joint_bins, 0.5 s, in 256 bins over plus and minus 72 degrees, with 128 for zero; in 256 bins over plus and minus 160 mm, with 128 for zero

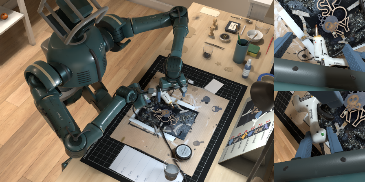R joints 78 20 -87 117 -106 51 43, 328 126 83, 0 69 -72, 82 -41 -40, 32. L joints 107 47 -104 111 -80 85 26, 425 190 106, 0 1 -100, -58 -81 -1, 110. Torso joints 261. Base. Camera 999 -739 1345, -43 51 -74, 77 64 0

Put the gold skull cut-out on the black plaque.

125 128 126 127 124 126 128 0 120 129 119 132 117 116 131 255 127 128 128 128
